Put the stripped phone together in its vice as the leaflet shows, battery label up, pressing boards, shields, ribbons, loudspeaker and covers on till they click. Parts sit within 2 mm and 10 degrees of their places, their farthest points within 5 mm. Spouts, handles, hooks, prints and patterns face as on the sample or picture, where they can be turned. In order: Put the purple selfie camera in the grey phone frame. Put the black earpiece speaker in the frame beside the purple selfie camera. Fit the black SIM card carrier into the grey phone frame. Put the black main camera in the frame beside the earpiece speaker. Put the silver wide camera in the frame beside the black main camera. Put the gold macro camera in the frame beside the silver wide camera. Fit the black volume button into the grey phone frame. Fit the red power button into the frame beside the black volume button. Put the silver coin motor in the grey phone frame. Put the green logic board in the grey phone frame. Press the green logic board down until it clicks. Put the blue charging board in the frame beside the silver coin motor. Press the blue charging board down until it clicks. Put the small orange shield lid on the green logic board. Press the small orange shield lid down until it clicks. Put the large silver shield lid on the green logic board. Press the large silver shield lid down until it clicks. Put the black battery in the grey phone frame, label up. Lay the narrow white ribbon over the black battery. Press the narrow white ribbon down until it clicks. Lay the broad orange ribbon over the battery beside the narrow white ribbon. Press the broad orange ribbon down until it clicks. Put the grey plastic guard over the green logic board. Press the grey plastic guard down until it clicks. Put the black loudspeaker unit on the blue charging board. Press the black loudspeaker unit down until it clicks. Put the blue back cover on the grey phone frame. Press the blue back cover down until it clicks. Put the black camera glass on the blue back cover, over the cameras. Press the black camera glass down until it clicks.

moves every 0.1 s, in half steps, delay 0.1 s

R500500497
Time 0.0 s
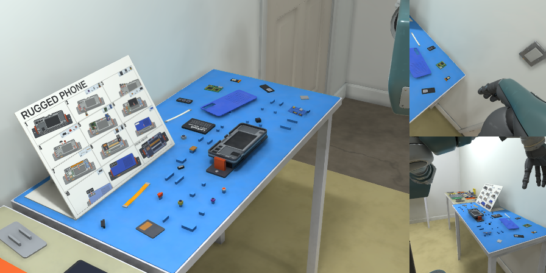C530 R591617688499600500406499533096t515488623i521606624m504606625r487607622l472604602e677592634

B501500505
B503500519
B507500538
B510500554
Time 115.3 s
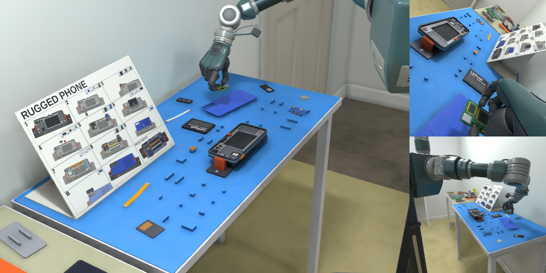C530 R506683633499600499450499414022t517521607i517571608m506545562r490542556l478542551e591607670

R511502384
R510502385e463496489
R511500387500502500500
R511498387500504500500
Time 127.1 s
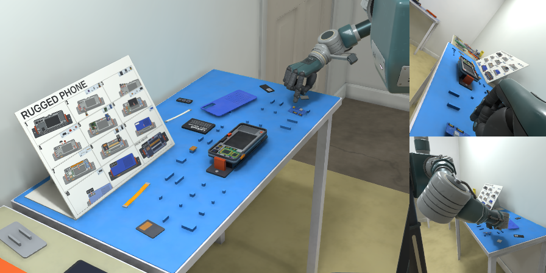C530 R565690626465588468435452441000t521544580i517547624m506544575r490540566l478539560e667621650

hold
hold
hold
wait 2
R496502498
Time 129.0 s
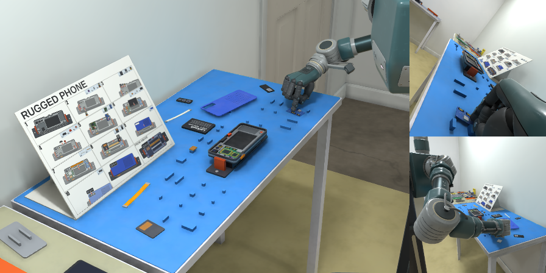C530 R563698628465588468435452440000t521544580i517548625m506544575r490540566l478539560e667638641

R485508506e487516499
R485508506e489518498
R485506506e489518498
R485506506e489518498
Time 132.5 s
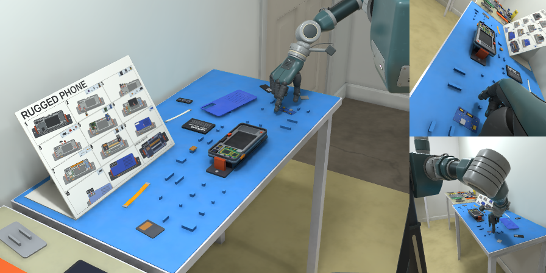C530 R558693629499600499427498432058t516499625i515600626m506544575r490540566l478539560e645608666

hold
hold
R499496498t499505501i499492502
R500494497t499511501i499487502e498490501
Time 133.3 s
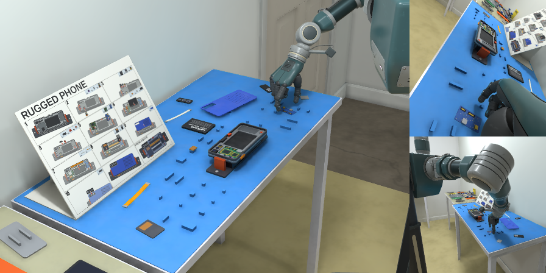C530 R558696629499600499427498432044t515505622i515586620m506544575r490540566l479539560e642605667

R499520498t501509486i502490489e479490508
Rt501511491i502491495
Rt500504498i500499498m500500499
R500500497t501511497i501492497m500500497r500500498l500501498
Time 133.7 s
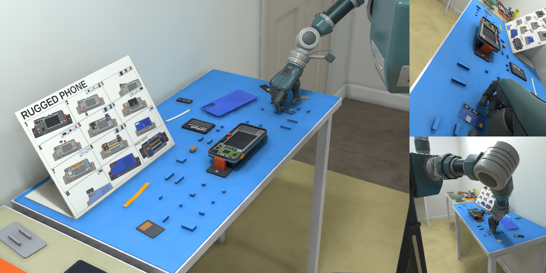C530 R558699629498600499427498432024t516519607i517573608m506544575r490540566l479539560e637603669

Rt500503499i500498500m500499500r500500499l501500500
Rm500500501
Rt500497501i500500501r500500501l500500501
Rt500499501i500500501
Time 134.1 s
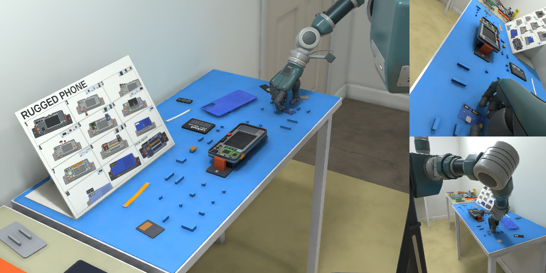C530 R558699629498600499427498432019t516523606i517570607m506543574r490540566l479539560e637603669

Rt500502500i500497500
R500504497t500501500i500501500
R500508497i500501500
R500514497
R500518497e479494508
R500518497
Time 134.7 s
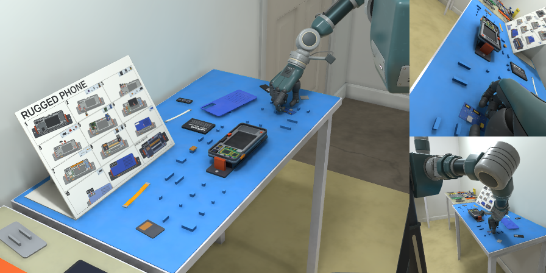C530 R558700629498600499427498432018t517523606i517570607m506544574r490540566l478539560e636603669

R500512497
hold
hold
Rt501504501i500496501
hold
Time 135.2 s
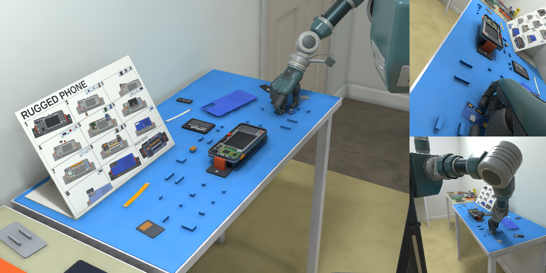C530 R558702629498600499427498432018t516523606i517570607m506544574r490540566l478539560e633602670

Rt501504500i501496500
Rt501503500i501495500
hold
Rt500499500i500499500
Rt500503498i500496498m500500498r500500498l501500498
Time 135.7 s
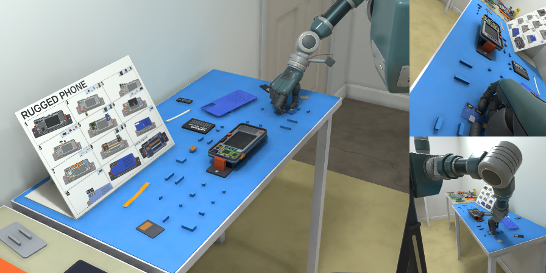C530 R558702629498600499427498432013t517526606i518565608m506544574r490540566l478539560e633602670

Rt501507498i501493497m500500497r500500497
Rt501508498i501492497m500500497r500500497l501500497
Rt501509497i502490496m500500497r500500497
Rm500500497r500500497l501500498
Rm500500497r500500497l500500498
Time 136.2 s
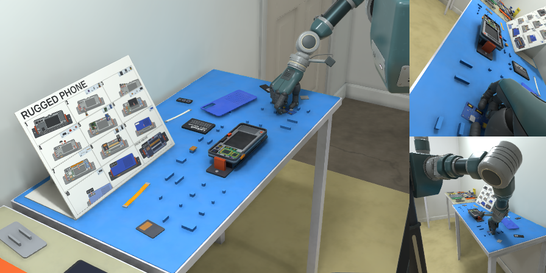C530 R558702629498600499427498432013t517527606i518566607m506544571r490540563l479539557e633602670

hold
R500494497i501490496m500500497r500500497l500500498
R499464496
R495432489500498500500m500500497r500501497l500501498
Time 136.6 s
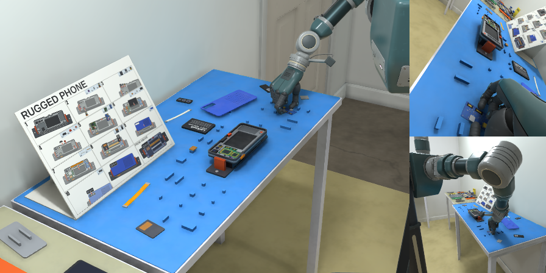C530 R558702629498600499427498432012t518527606i518565608m506544567r490540560l479539554e634602670

R487412475
R473422458500494500500m500501498l500501498
R452456436500490500500m500501498r499501499l500501499
R437486417500488500500
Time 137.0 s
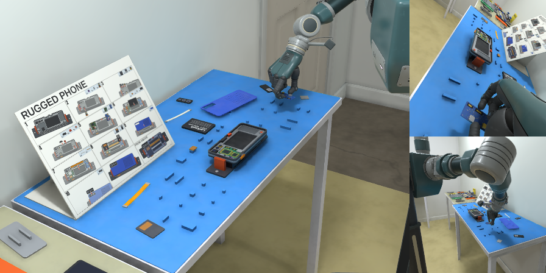C530 R556686624498600499429498430013t518527607i518565608m506544564r490541557l479540552e640600668

R431498409499488498500
R433500408500488500500r500502499l500501499
R434502410500488500500
R434502410498486501500
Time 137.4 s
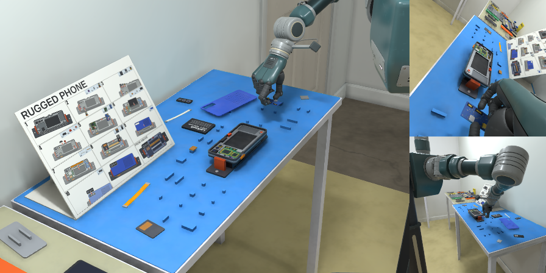C530 R542683606499600499435498424013t518527607i518565608m506545563r490542556l478541551e616603673

R434504410498486501500e371512483
R442514418501490502500e382512475
R458532441501494502500e411514475
R479540466
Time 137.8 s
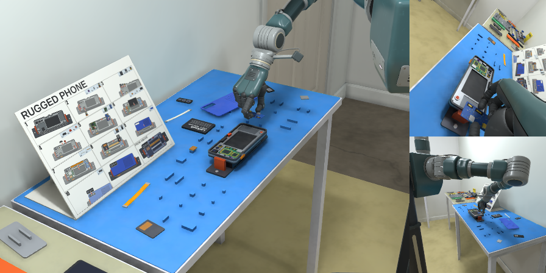C530 R528684588498600498443498418013t518527607i518565608m506545563r490543556l478542550e589607670

R492526486
hold
hold
hold
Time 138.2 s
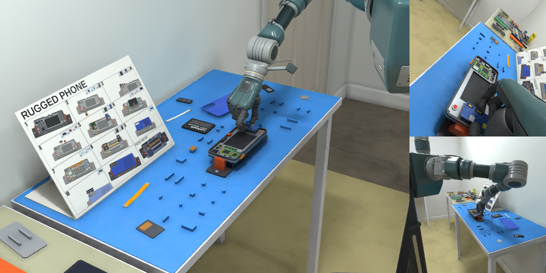C530 R525690584499600498444498417013t518527607i518565608m506545563r490543556l478542550e581609667

hold
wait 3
R503500498500496500500
R503500498500492500500
R502502499
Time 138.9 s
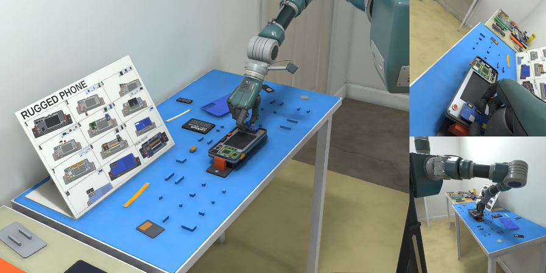C530 R525689584498600498444497417013t518527607i518565608m506545563r490543556l478542550e582609667

R500506497
R502506496t499509496
R503506498
hold
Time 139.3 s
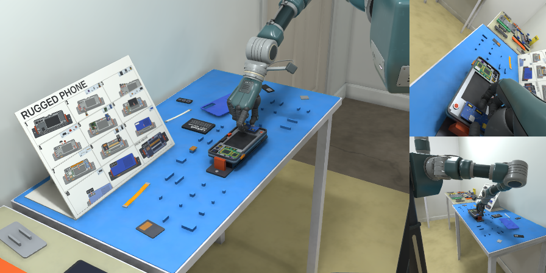C530 R525690584499600498446497416013t518527607i518565608m506545563r490543556l478542550e581609667

R502502499
hold
hold
R500500497501504502500
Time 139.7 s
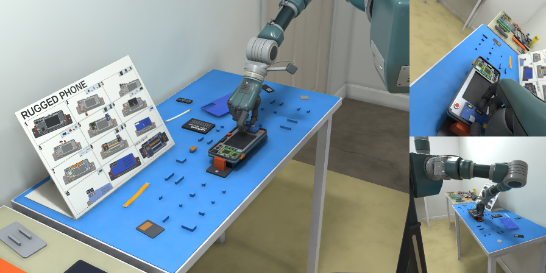C530 R525690584499600498446497416013t517527607i518565608m506545563r490543556l478542550e581609667

R500498497500508500500
R503500498
hold
R502504499
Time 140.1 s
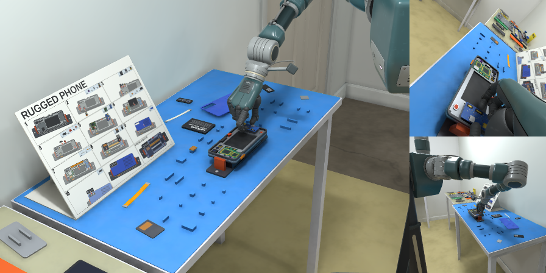C530 R525690584498600498443497418013t517527607i518565608m506545563r490543556l478542550e581609667

hold
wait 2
Rt500504498i501495498
Rt500501500i500499500
Rt500499500i500501500
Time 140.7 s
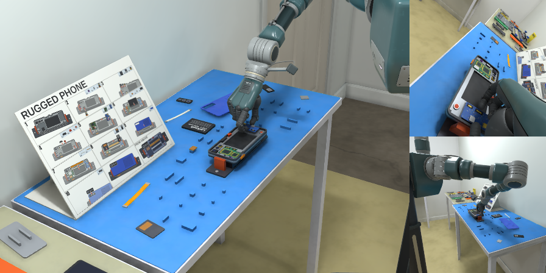C530 R525690584499600498444497418013t517527607i518565608m506545563r490543556l478542550e581610667

Rt500498500i500502500
Rt500497500i500503500
Rm500499505r500499502l500499501
Rm500499506r500498506l501498505
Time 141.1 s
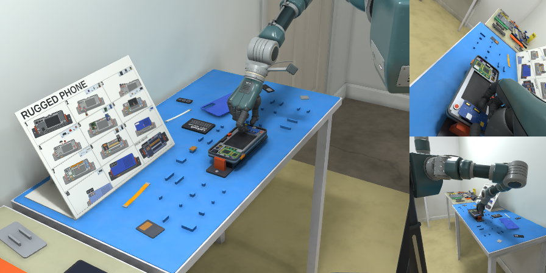C530 R525690584499600498444497418016t517525607i518567608m506545563r490543556l478542550e581610667

Rm500500506r500498504l500498504
R502494499m500500506r500497504l501499505
R503480500498500501500m500500505r500498504l501499504
R504474502492500506500l501499504
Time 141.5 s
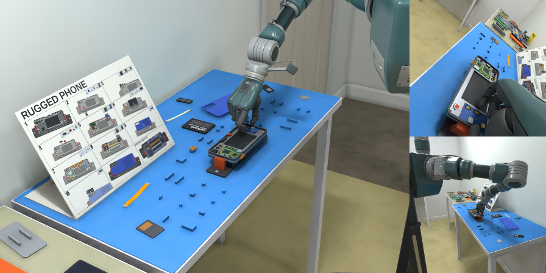C530 R525690584499600498444497417017t517524607i517569608m506544570r490540561l478540555e582609667

R505478504484500512500m500500502l500500502
R506484505479500515500r500500502l500500501
R506490508479500515500l500500501
R503496505485500510500r500501501
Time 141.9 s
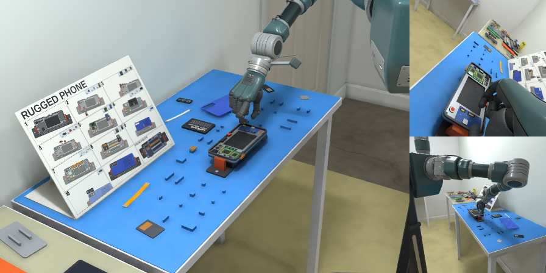C530 R526685584492599488444485418017t517524607i517569608m506544574r490539564l478539559e589608670

R501500502r500501501
R500500497498500501500
hold
hold
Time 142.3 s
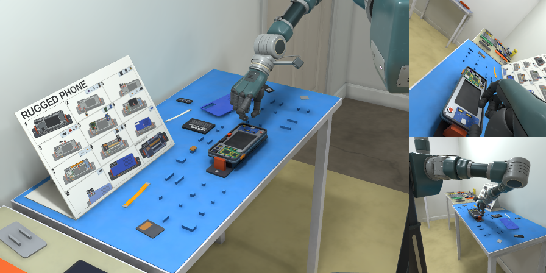C530 R526684585487597481445477420017t517524607i517569608m506544574r490540566l478539560e592608671

Rt504502501i499504502m500500501
Rt526515502i499517508m499499515r500499505l500500501
Rt544534495i501544507m498529545r498509535l500500514
Rt543550482i506561492m498582543r494552553l493523540
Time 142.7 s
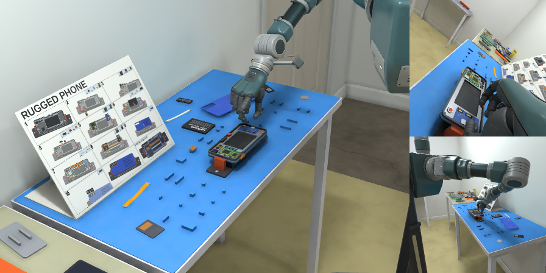C530 R526684585487597481445477420014t534532610i516581615m506542585r490539570l478539561e593608671

Rt521557470i508552481m499601512r492596529l481566535
Rt494549470i508527483m500573484r495587498l481579508
Rt487529480i505510491m501529483l488553489
Rt493510492i501500501m500506495l498515492
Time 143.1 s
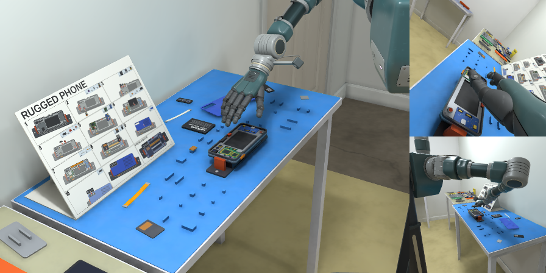C530 R526684585487597481445477420030t564598577i525641599m504645610r483633608l460610596e592608671

Rt498493505i494478519m499478513r501494504l500501499
Rt494478513i491445530m499431515r502454517l503480510
Rt483464513i492419522m501405480r505413496l511441505
Rt471457502i497435507m503427454r506418458l516428477
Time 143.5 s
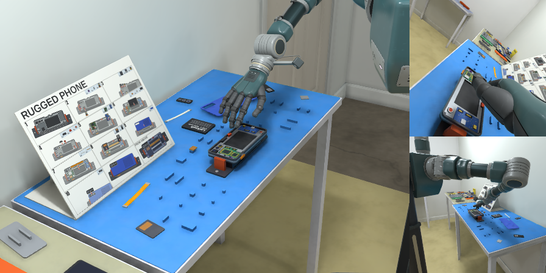C530 R526684585487597481445477420000t554588585i518604625m503596625r484606619l462602600e592608671

Rt473465496i501465498m502469456r506454451l512451460
Rt480477494i501491498l508485467
Rt490490496i500496499m500499494l503498488
Rt496498497m500500497r500500495l501500495
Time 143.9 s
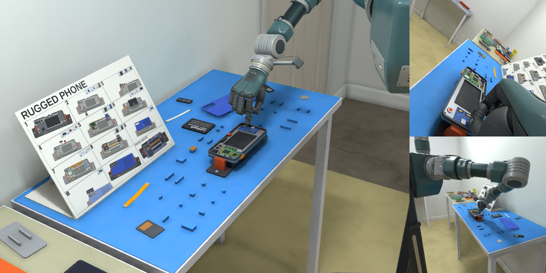C530 R526684585487597481445477420000t524546584i517552626m506544576r490540571l477540564e593608671

R503508498t499499498i500497499r500501495l501499496
R502520496t499499498m500500499
R502526496l500500499
R502524496
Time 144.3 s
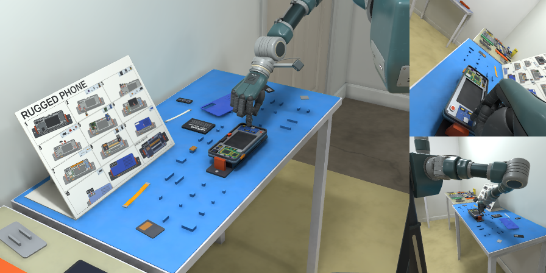C530 R526686585487597481445477420000t522544580i517548624m506544574r490540566l478538560e592608670

R502522499
R503528500
R503536500502500499500i500501500
R505540504
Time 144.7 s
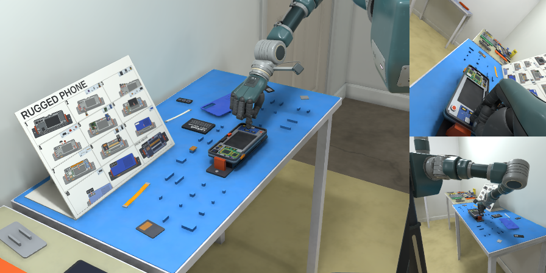C530 R525688584485597480446475420000t521544580i518545623m506544574r490540566l478539560e591609670

R508542504i500502501
Ri499503502
Ri499504502
R509542506i499506502
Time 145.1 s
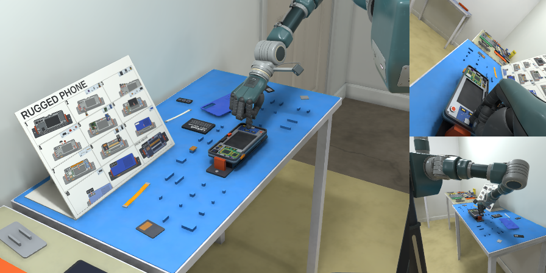C530 R525688584485597479446474420000t521544580i518543623m506544574r490540566l478539560e590610670

R508532504i499508503
R508512504
R506494505i499509503
R503482500i499506502
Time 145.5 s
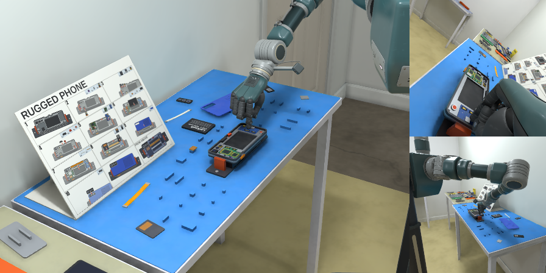C530 R526687585487597481445476420000t521544580i517548625m506544574r490540566l478539560e591609670

R500476497i499502500
Ri500497499
Ri501496499
Ri501496499
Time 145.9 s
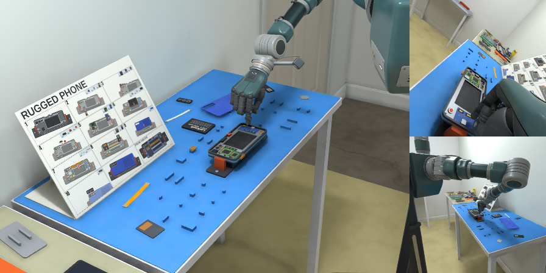C530 R526684585487597481445477420000t521544580i517550625m506544574r490540566l478539560e593608671

Ri500498499
R507502493
R518506485i500501500
R523512481i500499500
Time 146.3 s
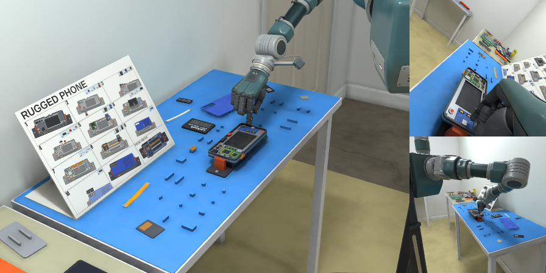C530 R527684584487597481445477420000t521544580i517547624m506544574r490540566l478539560e593608671

R518518485i500498500
R509520491i500499500
R504518495i500501500
R502514496
